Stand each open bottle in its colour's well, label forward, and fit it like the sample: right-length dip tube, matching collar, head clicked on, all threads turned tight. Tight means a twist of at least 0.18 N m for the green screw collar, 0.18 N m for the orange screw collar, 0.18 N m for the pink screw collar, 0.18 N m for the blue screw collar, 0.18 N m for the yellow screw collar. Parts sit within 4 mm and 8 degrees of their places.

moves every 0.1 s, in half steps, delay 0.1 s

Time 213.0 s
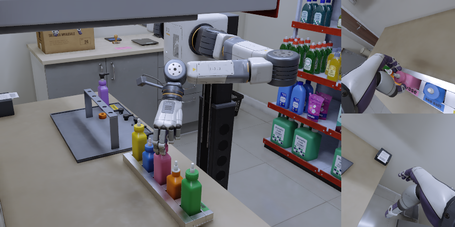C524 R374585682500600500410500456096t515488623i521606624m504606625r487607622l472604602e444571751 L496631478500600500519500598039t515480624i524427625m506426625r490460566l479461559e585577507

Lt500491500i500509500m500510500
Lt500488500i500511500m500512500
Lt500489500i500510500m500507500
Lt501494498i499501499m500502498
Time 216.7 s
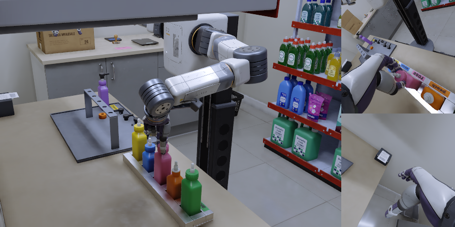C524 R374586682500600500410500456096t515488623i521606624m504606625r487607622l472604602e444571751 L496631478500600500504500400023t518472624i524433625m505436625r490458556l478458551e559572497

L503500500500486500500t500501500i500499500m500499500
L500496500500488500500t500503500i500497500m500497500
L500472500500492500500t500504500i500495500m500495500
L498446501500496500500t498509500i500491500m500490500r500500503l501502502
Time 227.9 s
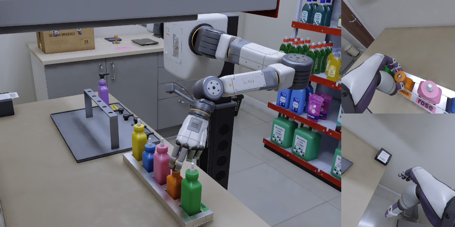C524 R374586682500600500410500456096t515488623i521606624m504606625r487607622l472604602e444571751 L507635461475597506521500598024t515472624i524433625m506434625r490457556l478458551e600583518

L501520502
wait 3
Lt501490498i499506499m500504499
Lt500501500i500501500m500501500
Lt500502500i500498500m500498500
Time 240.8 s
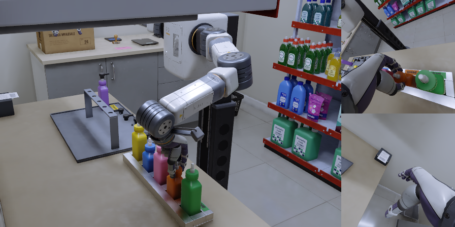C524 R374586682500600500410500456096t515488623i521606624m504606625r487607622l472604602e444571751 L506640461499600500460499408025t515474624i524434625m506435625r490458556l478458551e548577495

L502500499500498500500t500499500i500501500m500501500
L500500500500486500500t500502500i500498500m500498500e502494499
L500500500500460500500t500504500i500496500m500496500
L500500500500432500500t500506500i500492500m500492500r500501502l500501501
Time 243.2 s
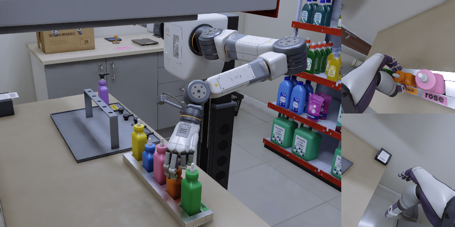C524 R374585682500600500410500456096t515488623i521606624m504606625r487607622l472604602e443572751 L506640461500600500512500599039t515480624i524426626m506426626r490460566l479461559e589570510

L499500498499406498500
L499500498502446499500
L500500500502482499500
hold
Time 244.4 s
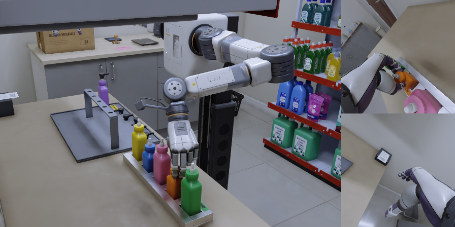C524 R374585682500600500410500456096t515488623i521606624m504606625r487607622l472604602e443572751 L506640461501600500479500598025t515474625i524434625m506433626r490460565l478461559e581573504

L500500500t503469488i498515495m499514493r500500497l501499497
L500500500500522500500t503469488i498517495m499517493r500500497l501499498
L500500500500550500500t503471489i497517495r500500497l500500498
L503500500500580500500r500500497l500500498
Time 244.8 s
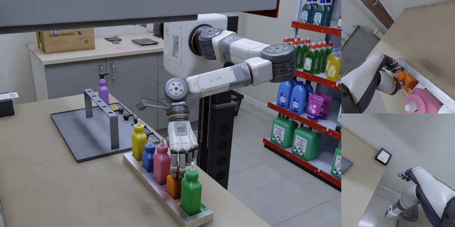C524 R374586682500600500410500456096t515488623i521606624m504606625r487607622l472604602e443572751 L506640461501600500501500600023t516472624i524434625m506434625r490460561l479460555e584572506

L501500502500600500500t503470488r500500497l500500498e561478540
L501500502500598500500
L500500500500586503500m500515494r500499498l500499498
L500500500501576502500
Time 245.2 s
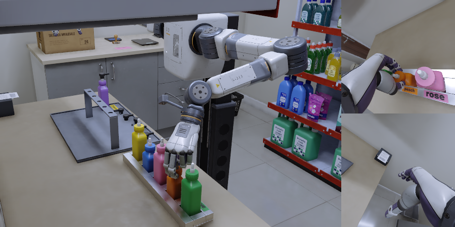C524 R374585682500600500410500456096t515488623i521606624m504606625r487607622l472604602e444571751 L506640461501600500562499579023t516472624i523434625m506434625r491459558l479459553e593568513

L502498499501572502500
L502500499500568500500r499499498l500499499
L502500499498566501500
L500500500498568501500
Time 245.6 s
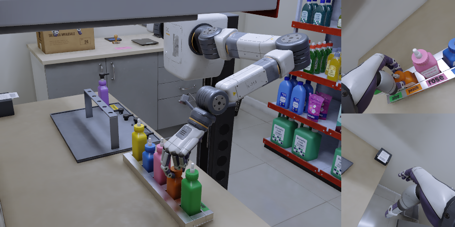C524 R374586682500600500410500456096t515488623i521606624m504606625r487607622l472604602e444571751 L507640461501600499591500542023t516472624i523434625m506434625r490458556l478458551e594567513

L500500500500572500500t501470488r500498499l500500499e488536486
L498500501500578500500
L497500500501586502500
L500500500500598500500
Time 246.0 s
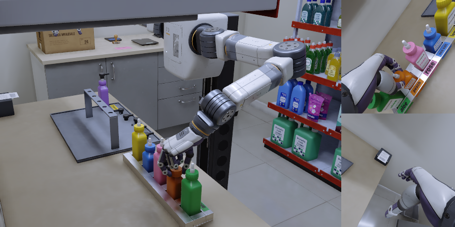C524 R374585682500600500410500456096t515488623i521606624m504606625r487607622l472604602e444571751 L507640461500600500600500495023t516472624i523434625m506434625r490457555l478458551e589573509

L498500501500610500500
L498500501500614500500
L497500500500604500500
L500500500500582500500
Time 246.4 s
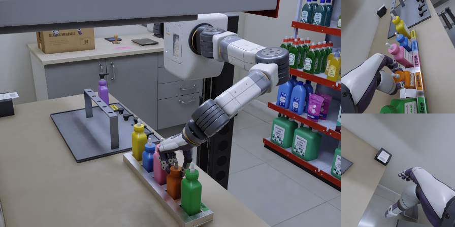C524 R374586682500600500410500456096t515488623i521606624m504606625r487607622l472604602e444571751 L506640461499600500564501423023t516472624i523434625m506434625r490457555l478458551e572576500

L500500500499562498500
L501500502499554498500
L501502502500552497500
L500502500500554497500
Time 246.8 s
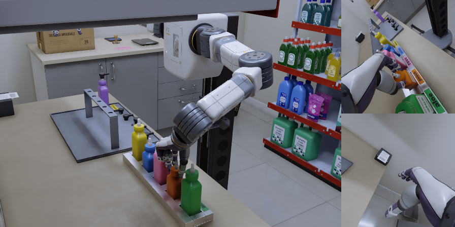C524 R374585682500600500410500456096t515488623i521606624m504606625r487607622l472604602e444571751 L506640461499600500530500405022t521472624i523434626m506436625r490457555l478458551e561577497

L500500500499548498500t495469487m500513494e458498489
L500500500500486500500
Lt490469487i499518494m500511495
hold
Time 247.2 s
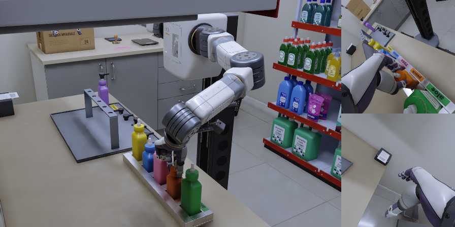C524 R374586682500600500410500456096t515488623i521606624m504606625r487607622l472604602e444571751 L506640460499600500531500405022t520472624i523434626m506435625r490457555l478458551e560577497

Lt493470488
hold
L498500501500500500500t494480494i499511497m500509497
L501500502500494500500t499495499i500503499m500502499
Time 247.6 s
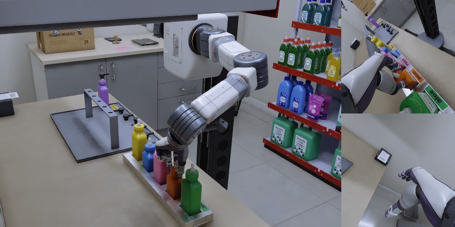C524 R374586682500600500410500456096t515488623i521606624m504606625r487607622l472604602e444571751 L506640461499600500532500405023t519473624i524434626m506435625r490457555l478458551e560577497

L503500500500490500500t500501500i500498500m500499500
L503500500500488500500t500503500i499496500m500496500
L500492500500488500500t499506500i499494500m500494500r500501501l500500501
L498468501t497513500i500488500m500486500r500502504l500501504
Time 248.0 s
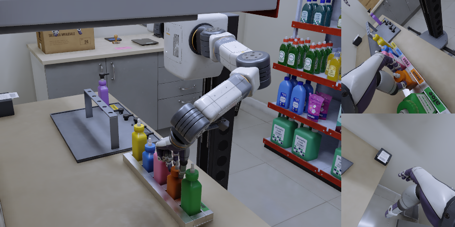C524 R374585682500600500410500456096t515488623i521606624m504606625r487607622l472604602e444571751 L506639461500600500540500408034t519478624i524428626m506429625r490457556l478458551e562577497

L498442501t497510500i500492500m501490500l501503504
L500422503t497505500m501495500r500502506l501501504
L501416513r500501504
L501420541500504500500r500500504l500500502
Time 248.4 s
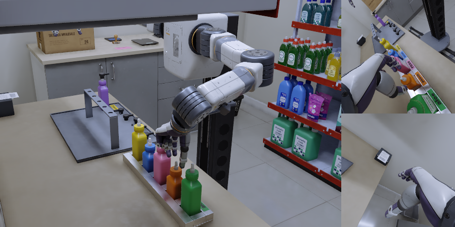C524 R374585682500600500410500456096t515488623i521606624m504606625r487607622l472604602e444571751 L506623463499600500540500408049t516485625i524422626m506421625r490460563l478460556e565575498

L502438570r500500502l500500502
L502476594500504500500r500500502
L501512605502504499500r500500502l500500502
L498534610503504500500
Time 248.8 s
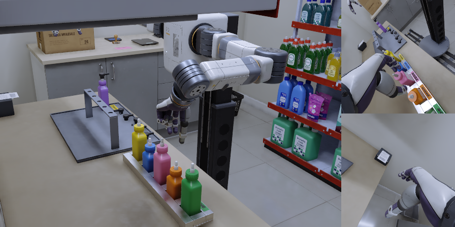C524 R374585682500600500410500456096t515488623i521606624m504606625r487607622l472604602e444571751 L507619479500600499537499407049t516485625i524422626m506421625r490460565l478460558e577574502

L492540610503504500500
L485542608503504500500l501500501
L480542608
L474542607501502502500t499500500l501501501
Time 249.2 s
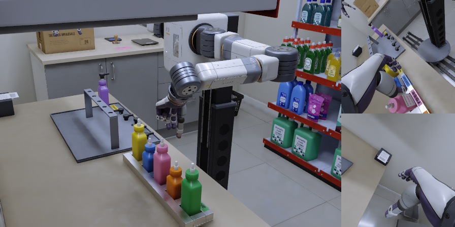C524 R374585682500600500410500456096t515488623i521606624m504606625r487607622l472604602e444571751 L503628504500600499535499406049t516485625i524422626m506421625r490459566l479460559e584574506

L471542604501504502500
L467542603
L463542601502504499500
L458540601
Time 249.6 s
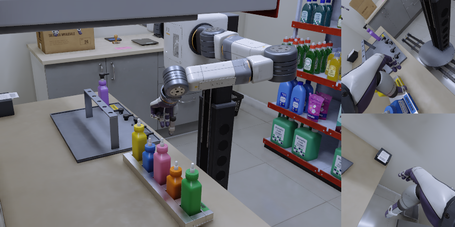C524 R374585682500600500410500456096t515488623i521606624m504606625r487607622l472604602e444571751 L497636525501600500532499405049t515485625i524422626m506421625r490459566l479461560e581574505

L453540599501504502500
L449538594501504502500
L445538593
L441538591501502502500e408518471
